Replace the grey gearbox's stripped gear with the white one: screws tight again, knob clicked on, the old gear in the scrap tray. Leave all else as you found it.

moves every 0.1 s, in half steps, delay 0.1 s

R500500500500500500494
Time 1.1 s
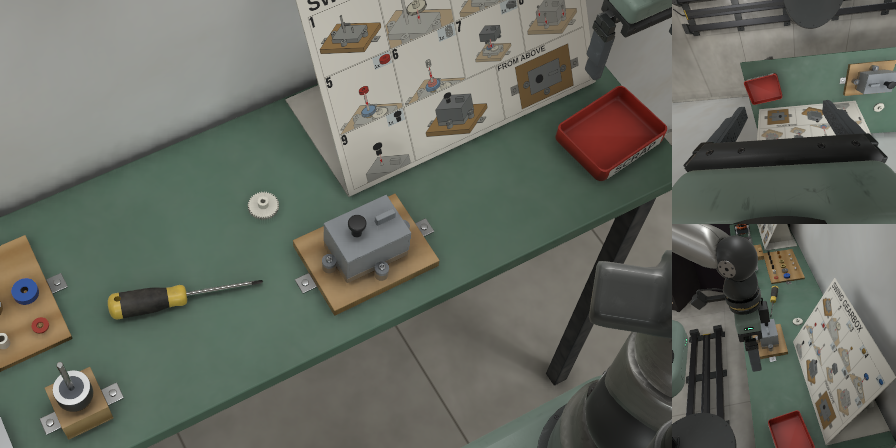C560 R592758458500600500412500452110e591677370

R485508494500508500500
R459520485500522500491
R433532477500536500500
R416542469500548500490
R408546469500552500500
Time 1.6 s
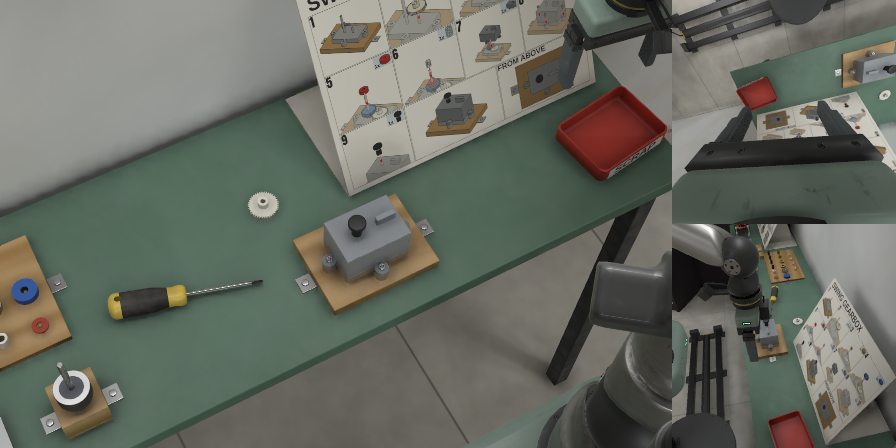C560 R579765453500600500403500476085e587677368

R405546467500552500491
R405548467500554500500
R407548467500554502491
R407548467500552502500
R405546467500552500490
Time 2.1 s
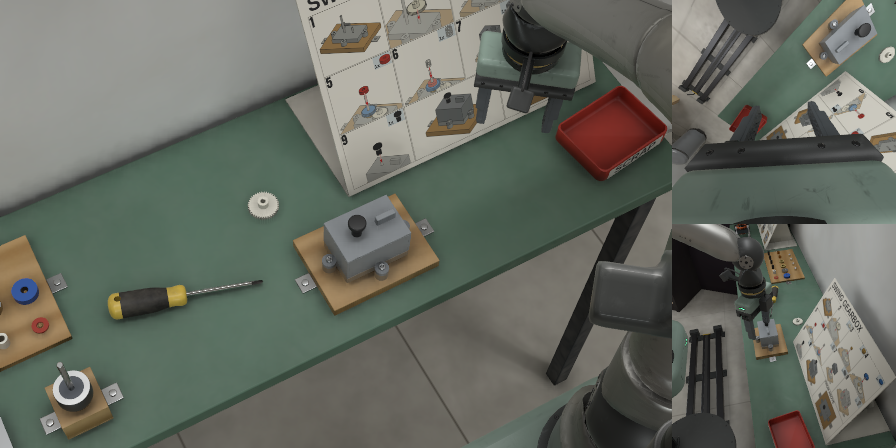C560 R553778444500600500403500526067e584677370

R405546467500554500500
R407546467500554502491
R407548467500554502500e484514549
R405548467500554500493e477518555
R410544468500550500500e468520550
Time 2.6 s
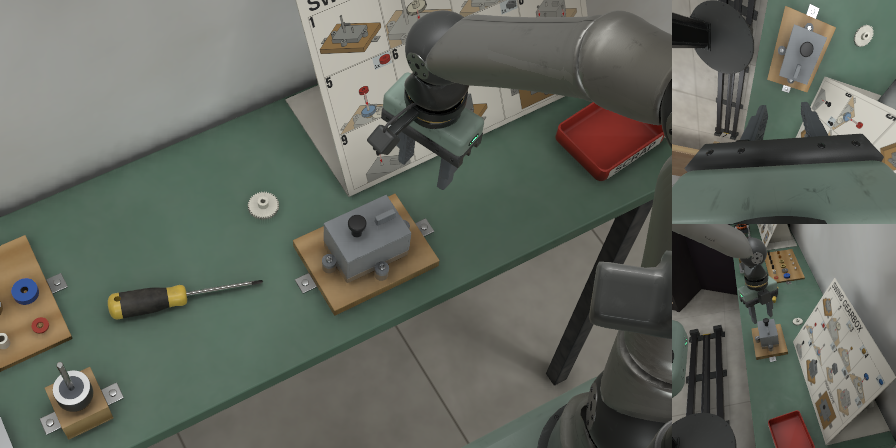C560 R527791435501600500429501570041e579680383

R418540471500546502497
R440532478500536502500
R459520486500524502500
R476510492500514500500
hold
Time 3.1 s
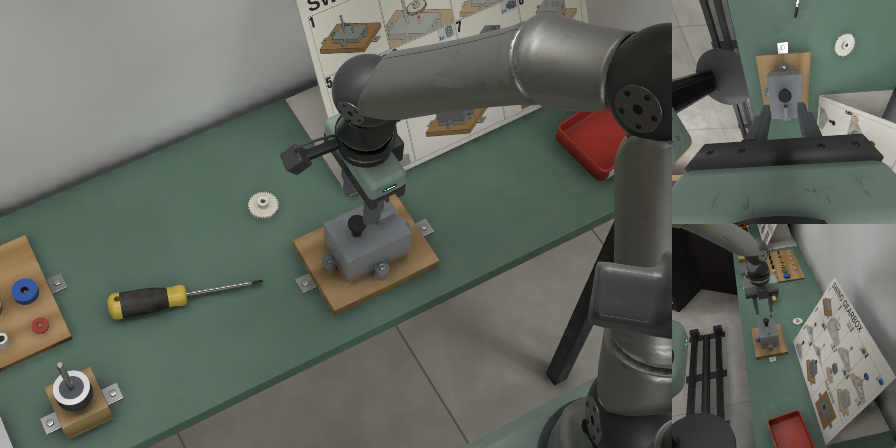C560 R512799429500600500452500588038e571684390

hold
hold
hold
R500528500
R500556502
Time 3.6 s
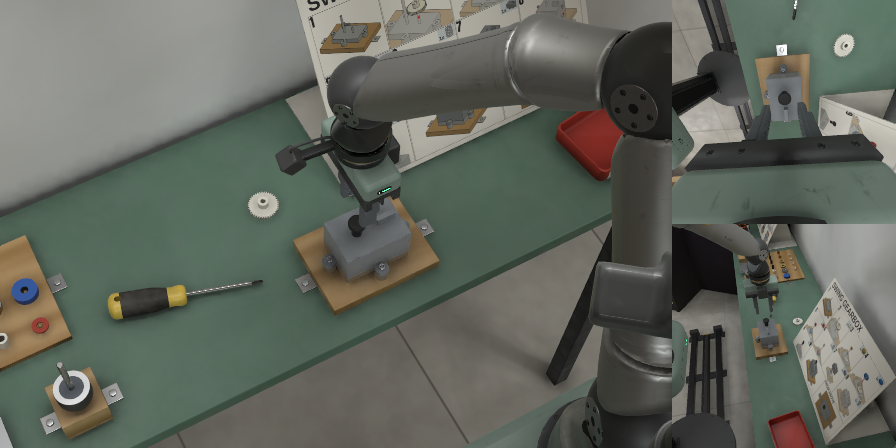C560 R512801429500600500452500588038e570685392

R498564502
R500554500502500502500
R502532500
R500510500
hold
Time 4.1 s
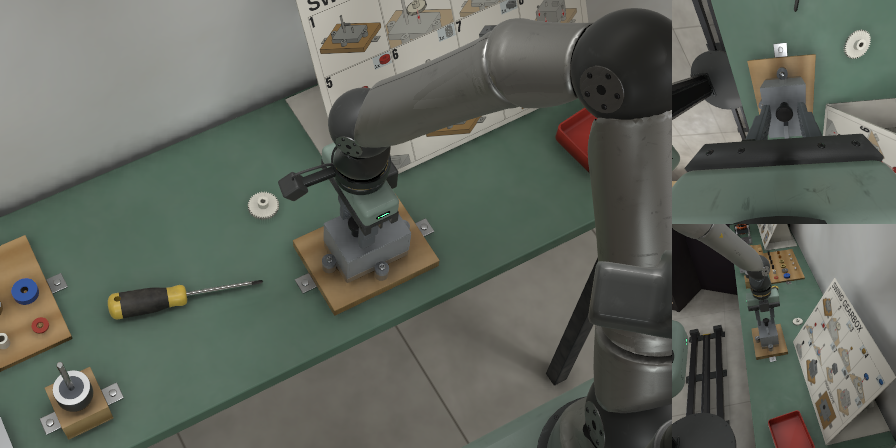C560 R512813429500600500452500588038e566689398

R500500500
R500500500500500500462
hold
hold
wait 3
R500482500
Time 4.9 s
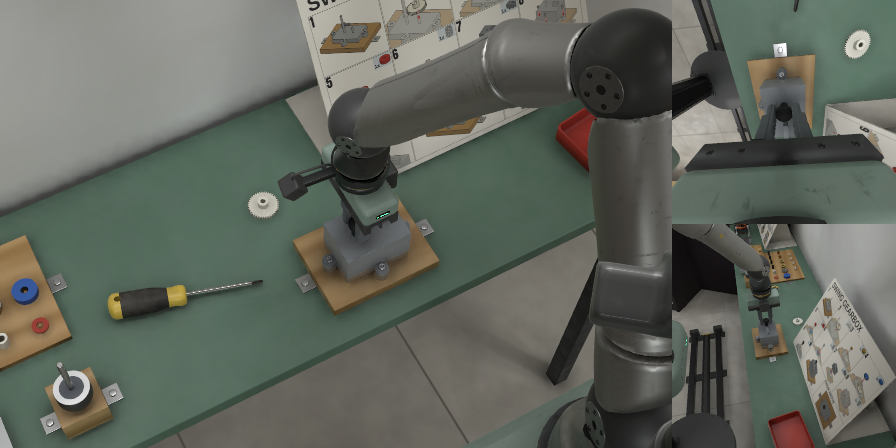C560 R512813429500600500452500588022e566689398

R496466501
R470464503e500498498
R437480509
R417514514
R409544511
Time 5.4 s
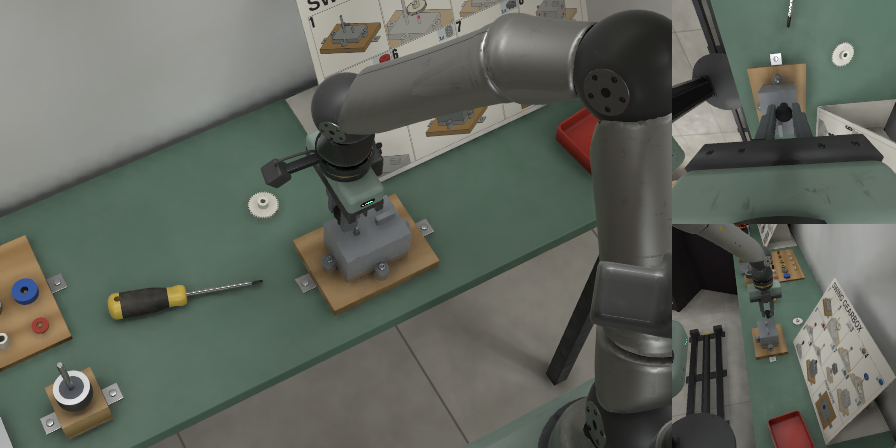C560 R502807431500600500452500588022e562691400

R409562513
R415568512
R427566510
R439560508e446556529
R462548504e465542522
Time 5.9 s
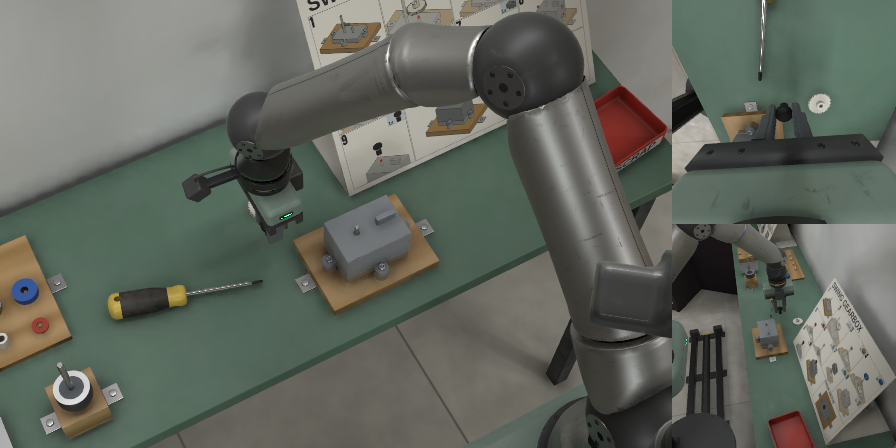C560 R480823434500600500452500588022e543708411

R484534503
R496518501
hold
hold
hold
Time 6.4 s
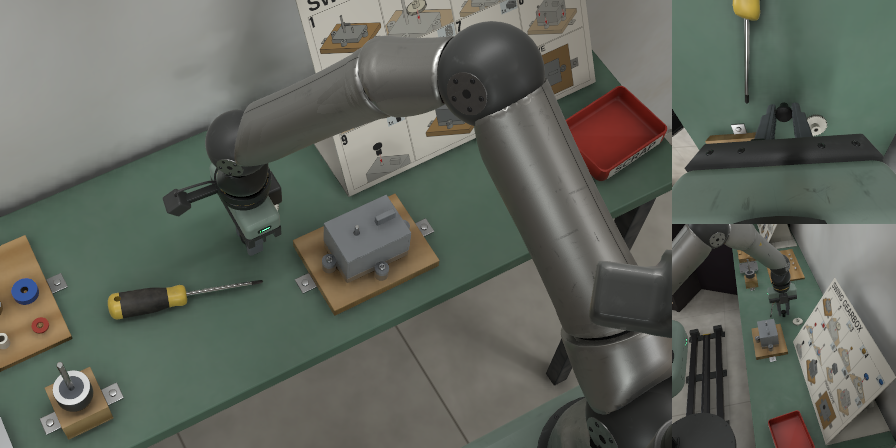C560 R476830434500600500452500588022e540711413

hold
R500508500
R500514500
R500512500
hold
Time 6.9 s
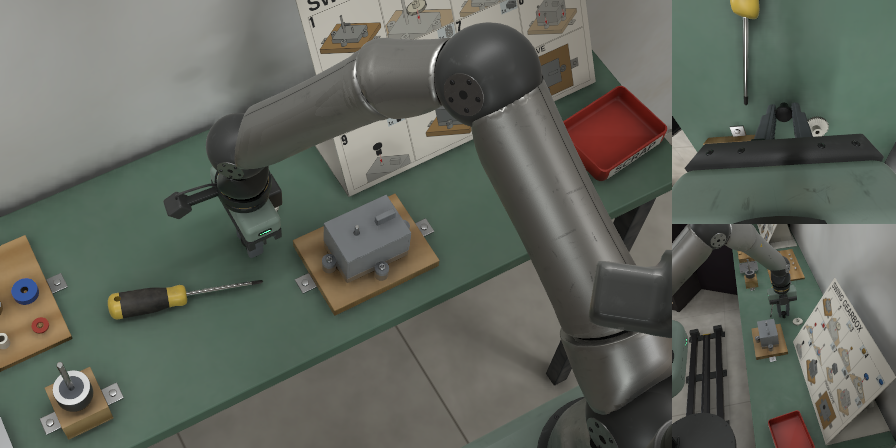C560 R476832434500600500452500588022e540712413

hold
R500502500500500500516
hold
hold
hold
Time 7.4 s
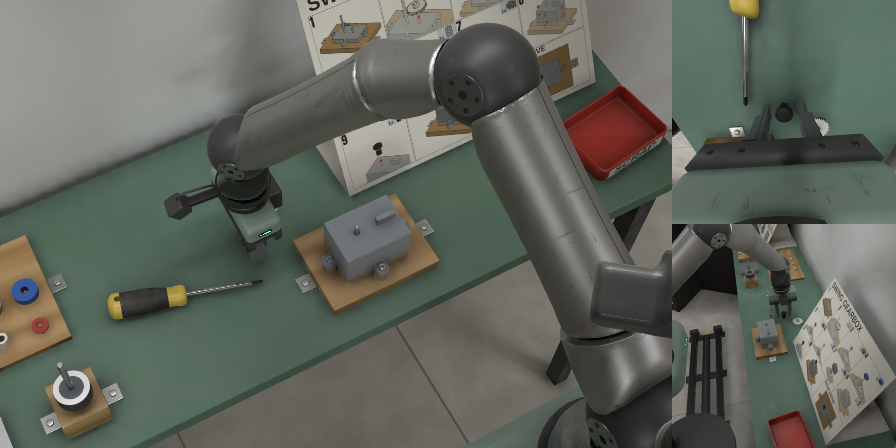C560 R476832434500600500452500588038e540712413

R500486500
R500462500
R493448497498486498500
R482446489495460497500
R469460483495434497500e508508511
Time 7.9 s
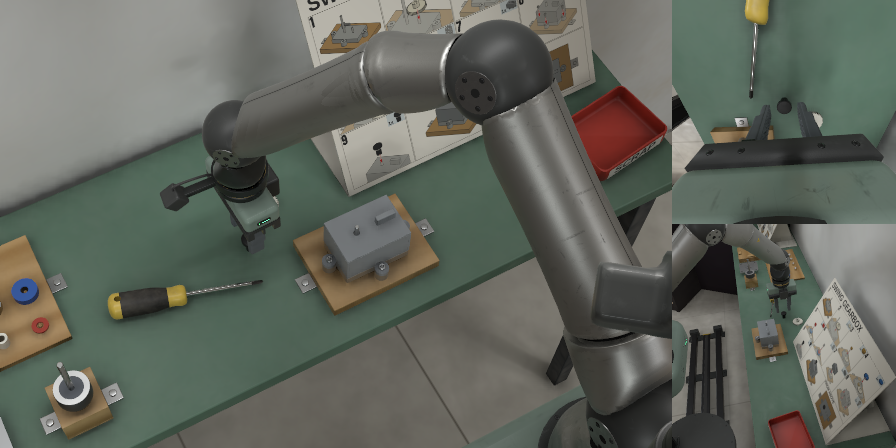C560 R474822433501600499440501580038e542709412

R460484478494416499500e496528523
R456500477492408499500e484540527
R455504475492404499500e480544526
R455504473492404499500e478546524
R455504473490406502500
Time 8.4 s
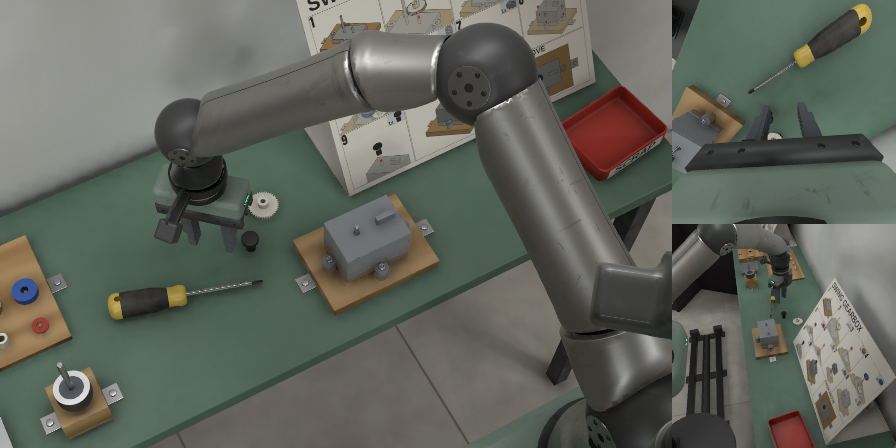C560 R462820426505600495400505506038e538719418

R455502475488406502503
R455502475488404504500
R455504473487404504500e469554511
R455504475487406506500e469556509
R455504475485406507500e466554502
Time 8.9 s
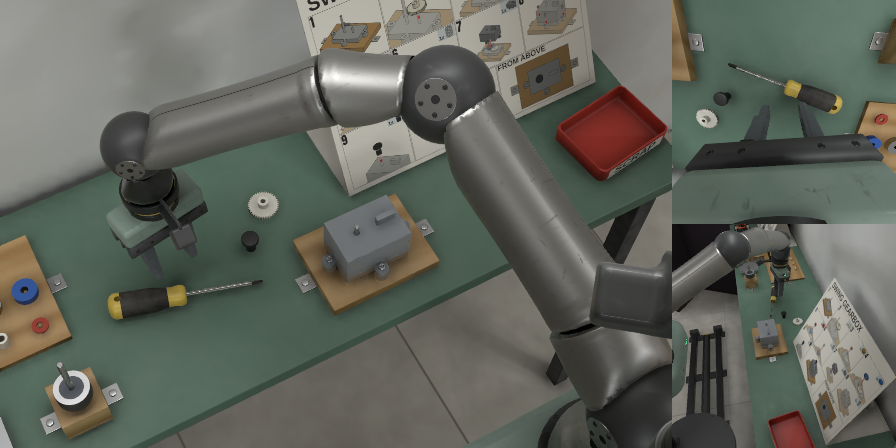C560 R450821419509599489434497425041e530733421

R455502473485406507500e465552496
R455502475485410509500
R458504477486412511500
R466502479487426508500
R475502486491448506500
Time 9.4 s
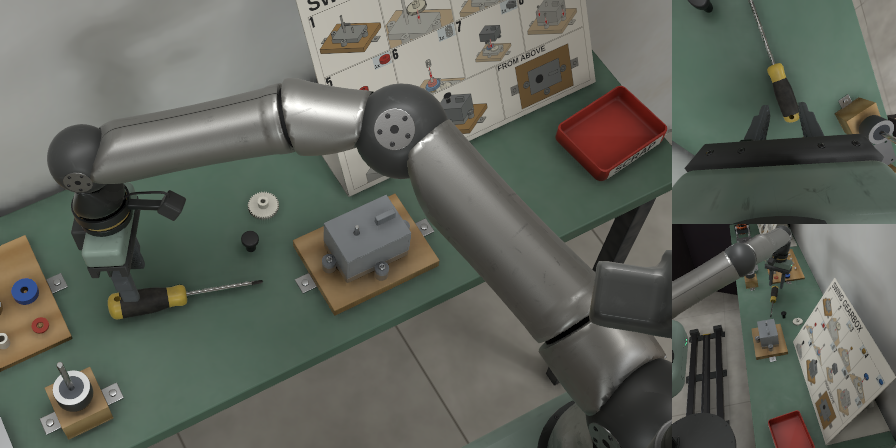C560 R439822413513598484511482402041e520745418

R487502492495470505500
R493500497498488502500
hold
R500500500500500500500
hold
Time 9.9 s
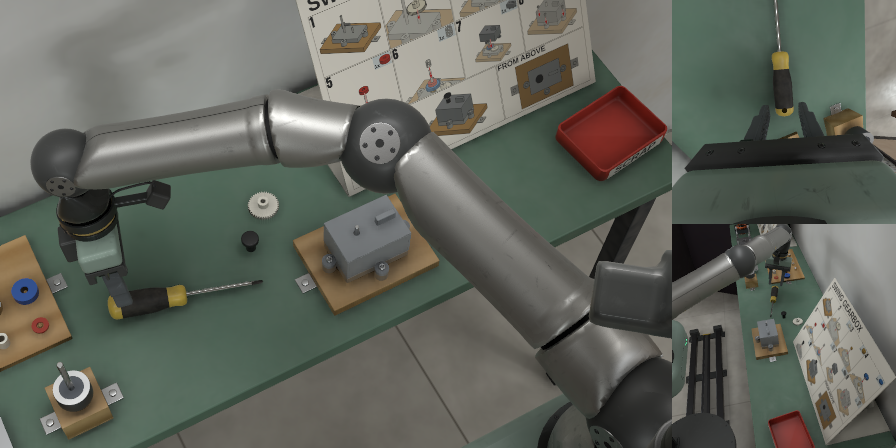C560 R437822412514598483524480405041e518747417

hold
hold
R504524497
R509546494e508522513
R509552494
R507542493
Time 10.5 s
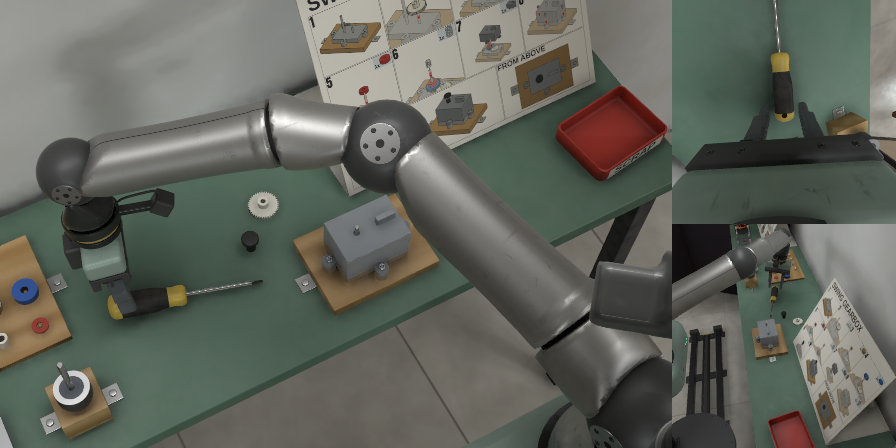C560 R438828411514598483524480405041e518751419

R503526493
hold
hold
R500500500500500500460
hold
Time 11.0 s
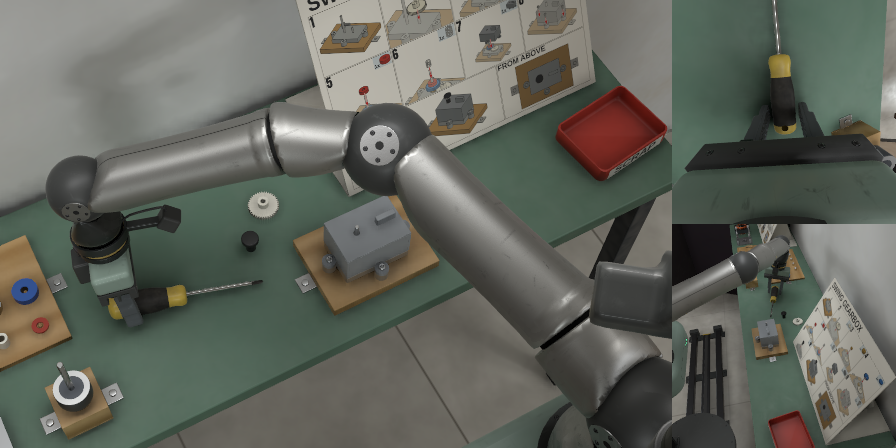C560 R439833410513598483524480405039e518752419

hold
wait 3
R500496500500500500508
R502484500500500502500
R508456501499496508500
R518428501501492518500
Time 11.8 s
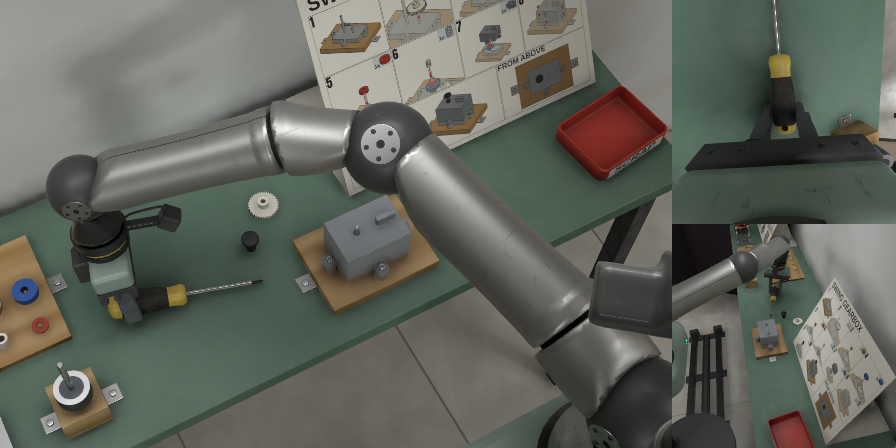C560 R439830410512598483525481405032e521748420

R537422502501486530500e593426545
R551432502503480540500e618430553
R559450502505478542500e628440548
R559472500506480537500
R538506500504488524500
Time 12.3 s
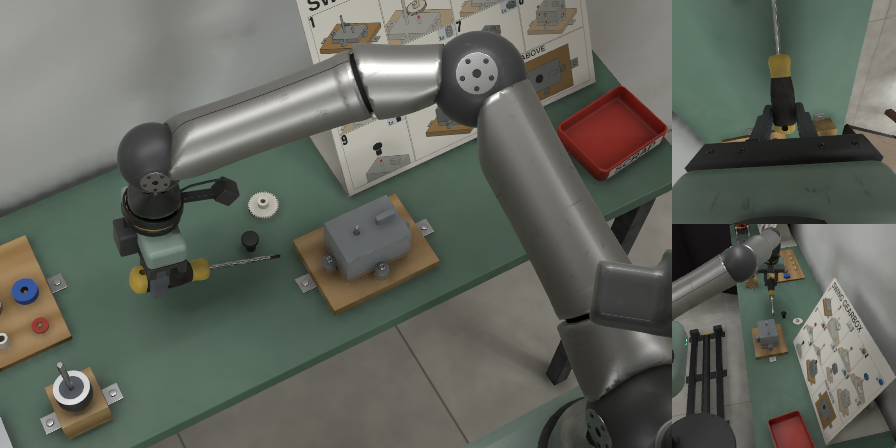C560 R451813411482597487544496410032e550730432

R518532501
R511532504
R520514509
R522488511503500493500
R520468513506500487500
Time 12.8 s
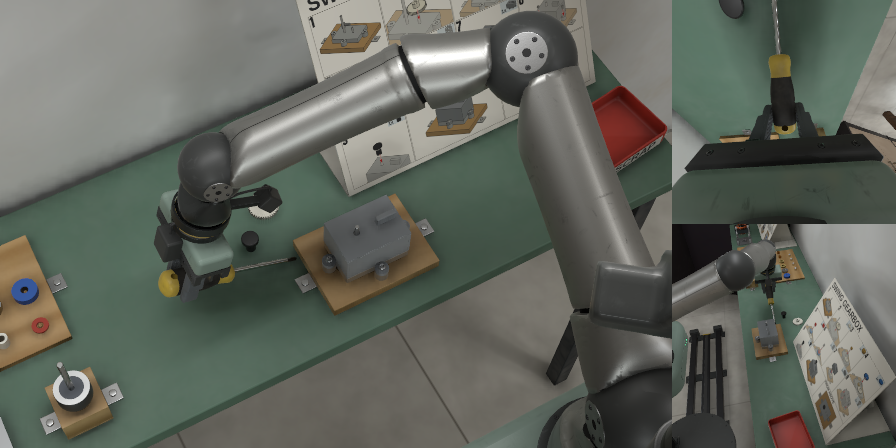C560 R457818412476596487547500412032e555730433

R527456516511500482500
R534452519513498480500e501464480
R540450522513498478500
R545450527512500476500
R549454528512500476500
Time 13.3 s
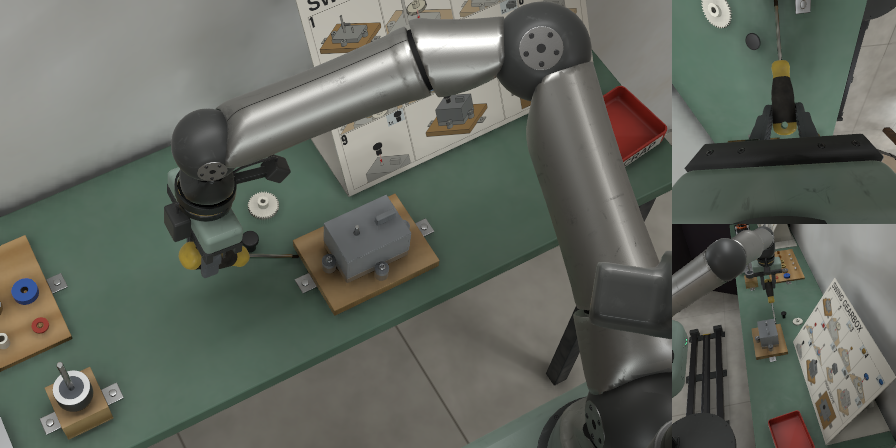C560 R466805416493600496548500412032e556720428

R551460528512500476500
R551468528512500476500e505474483
R551476528513500478500e506480487
R549486526511500480500e506482489
R542494521510500484500e505488491
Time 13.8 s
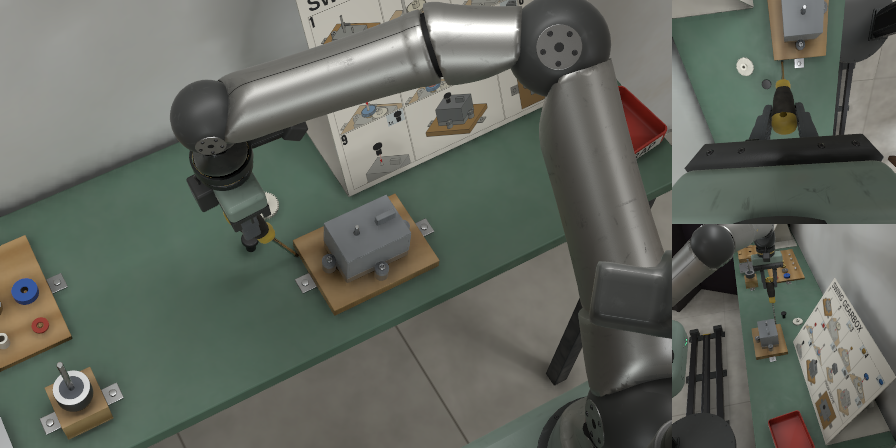C560 R480796424514599507548500412032e559712423

R525504514506500489500
R511510506
hold
hold
R496484499500500500490
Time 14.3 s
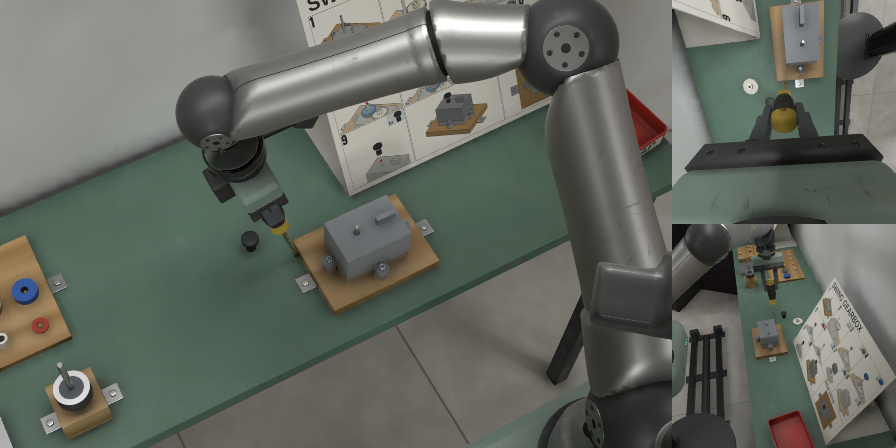C560 R484794426520597511548500412032e559711422

R491460495500504500500
R497450494503524506500
R508458497508550509500
R516468497512572512500e522462472
R518472497512586514500e525460467
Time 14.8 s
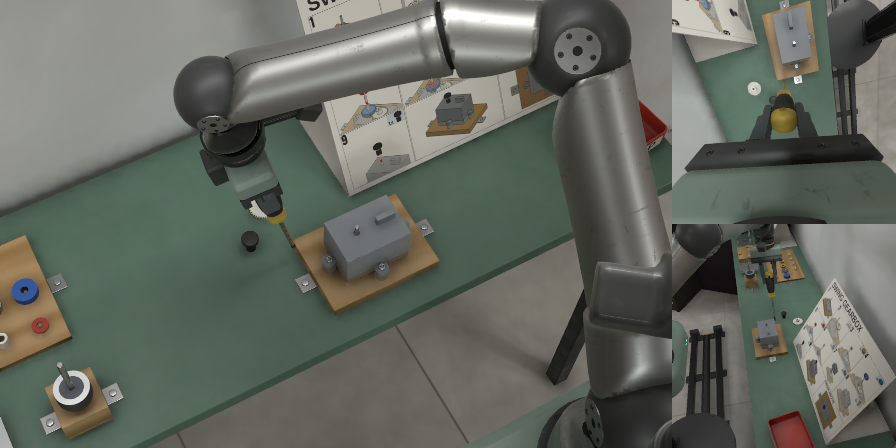C560 R485785426518598510522505403031e562703416

R520476499512592514500e524458462
R522478498510594512500e521460456
R520480499510596512500e521460454
R520480501510596512500e518462452
R520482499508594511500e516464453
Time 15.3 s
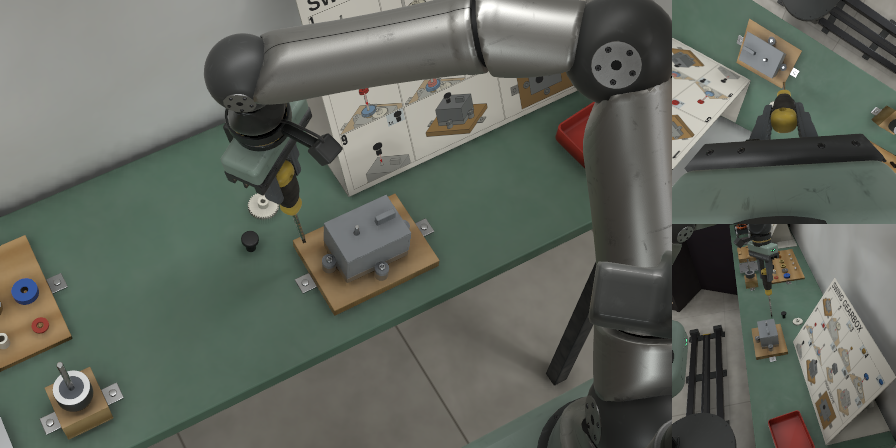C560 R490779425513599507438513423031e568692404

R522482498506594511500e514468453
R520482499506594511500e514470451
R520484499506594509500e512474451
R520484501506596509500e510476452
R520484501504596510500e509478454
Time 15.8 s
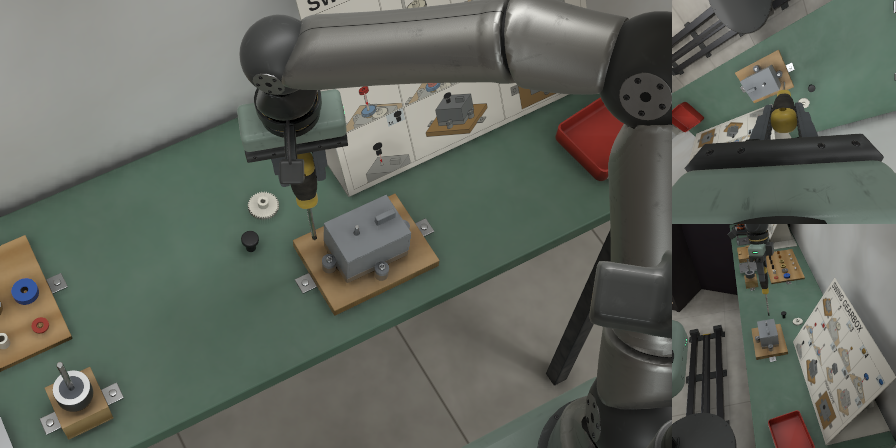C560 R496774425507600504400507503031e572684391

R522484498501596508500e507480454
R520484499501596508500e507482456
R520486501501594506500
R520494501499590506500
R514524500499568504500
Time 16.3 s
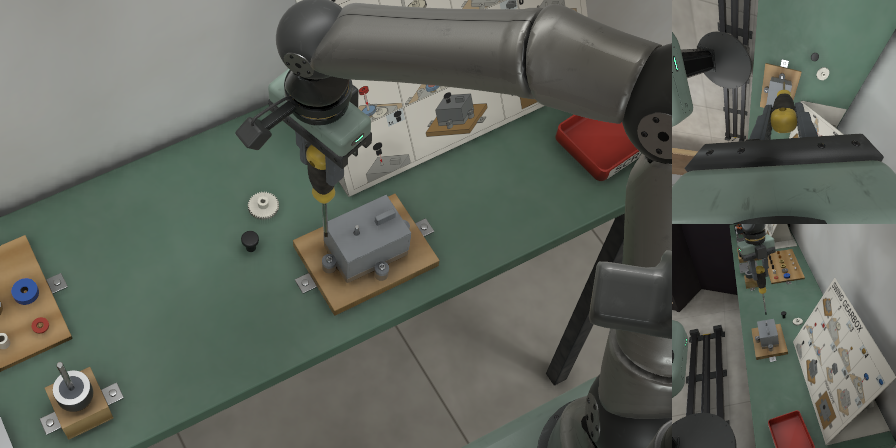C560 R502770425502600501441500581031e573680380

R510552498498542502500
R504552501498520502500
R502534500
R500516500
R500506500
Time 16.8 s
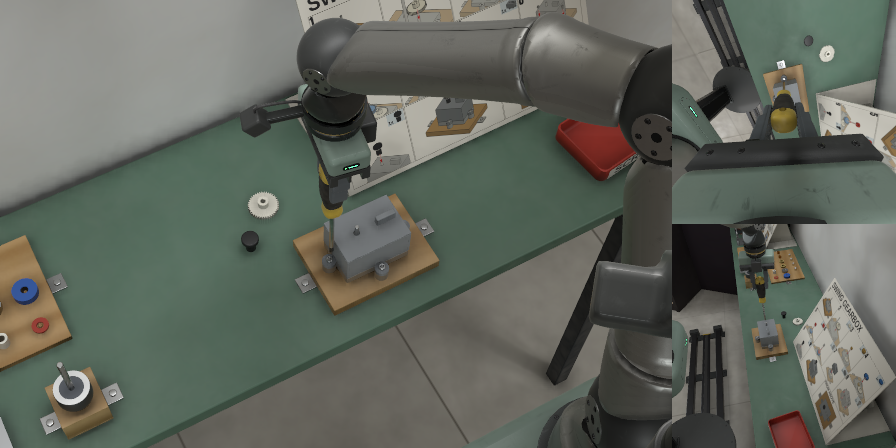C560 R503780425499600500466500594031e572681382

hold
hold
hold
R498508498500516500500
R496516499500532500500
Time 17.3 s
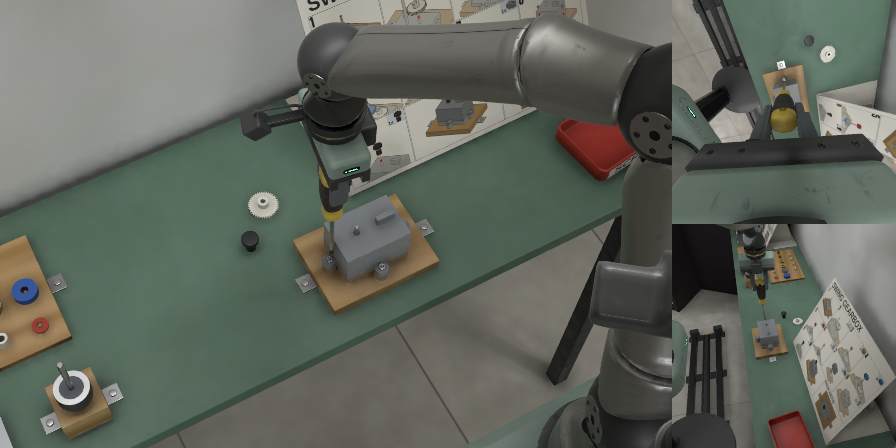C560 R503781425499600500467500595031e572681383

R496520499500522500500
R500520500500500500500
R502514500500452500500e507506519
R502512500500406500500e515510528
R502512502498386500500e517512532
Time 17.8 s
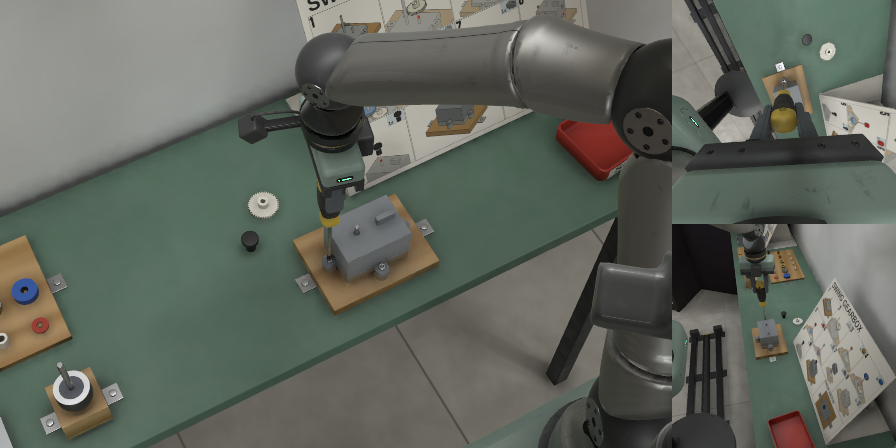C560 R503784425499600500456500590031e572682386

R502510500500388500500e515512532
R500510500500430500500e510508523
R500510500500474500500
hold
hold
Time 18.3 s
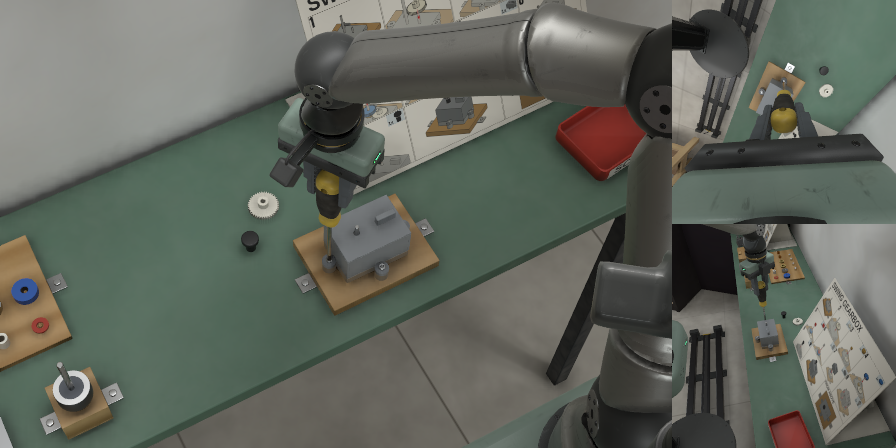C560 R503784425500600500411500546031e575683390

R500510500500454500504
R500510500500406500500
R502508502498390500500e523518541
R502508502498390500500e526522548
R502508500498388500500e526526548
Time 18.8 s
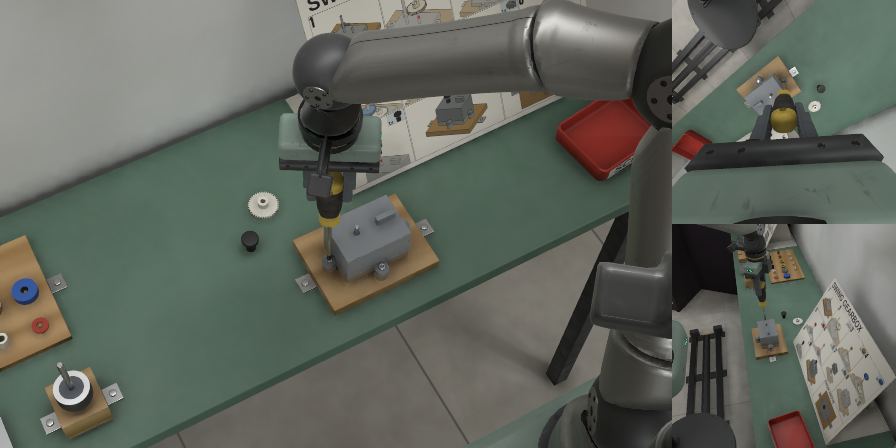C560 R503784425500600499402500482031e579686396

R500510500500388500500e525530551
R500508500498388500500e525534553
R502508502498388500500e525536555
R502508500498388500500e526540557
R502510500498388500500e524544557
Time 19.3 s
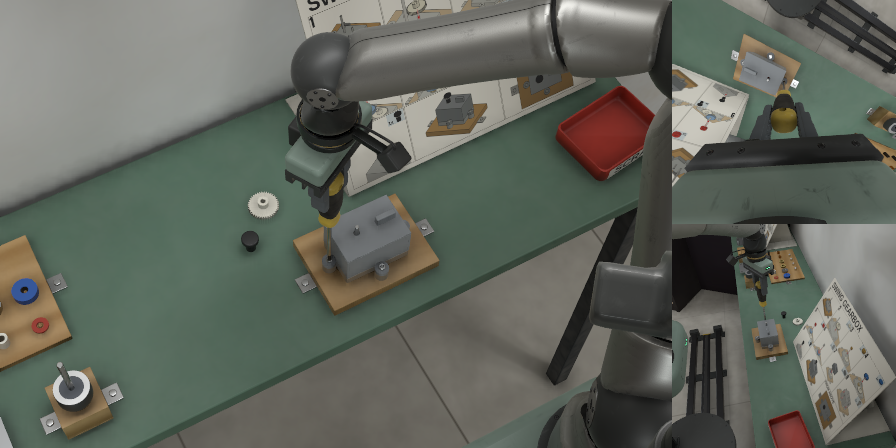C560 R503784425501600500467500406031e586694409

R500508500498388498500e521548555
R500508502498388500500e519552556
R502508502498388500500e519554554
R502508500498388500500e517556552
R500508500498388500500e512556549
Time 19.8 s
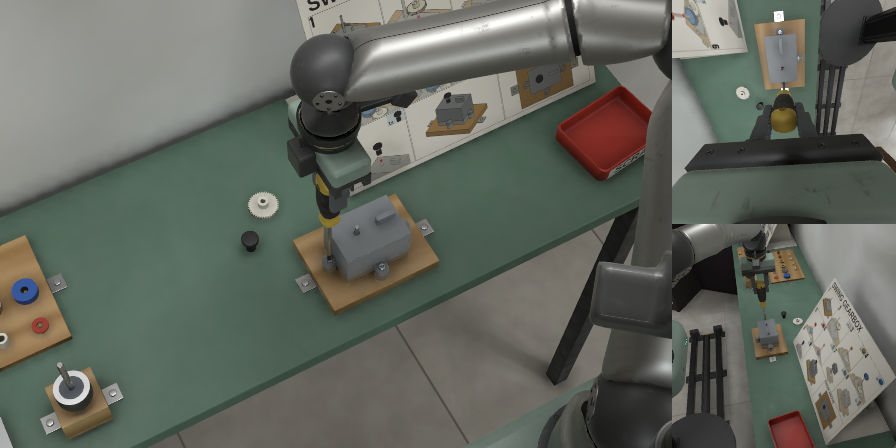C560 R503784425501600501565500424031e591707423

R500508500498388498500e510558545
R500508500498388500500e507558541
R502508500498388500500e507558539
R502508500498386500500e504558538
R502508500498394500500e501556532
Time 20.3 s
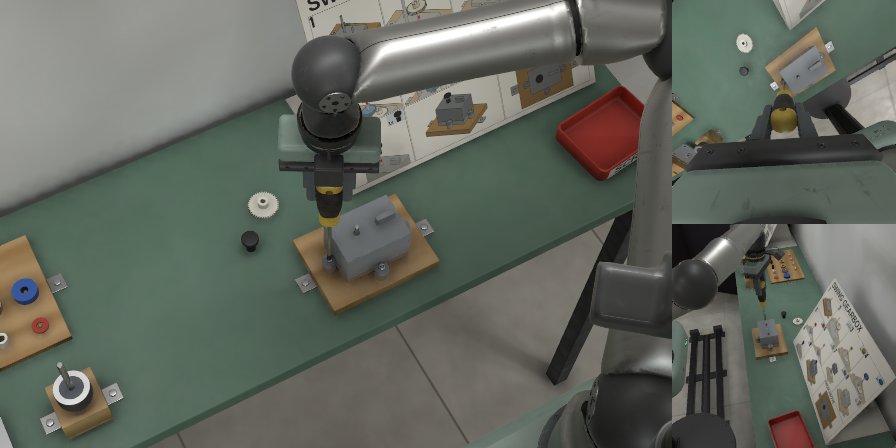C560 R503784425500600502598500519031e593721433

R502508500498434498500
hold
hold
hold
R502498500500498500500
R500488500500506500500
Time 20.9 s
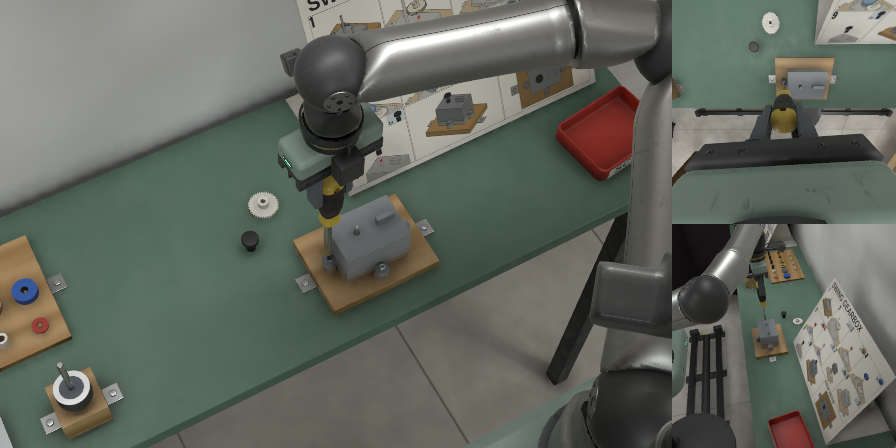C560 R503784425499600501583500555031e593725435

R500486500500548500500
R500492500500590500500e500454474
R500496502500608500500e497450468
R500498502500612500500
R500500500500612500500e493446461
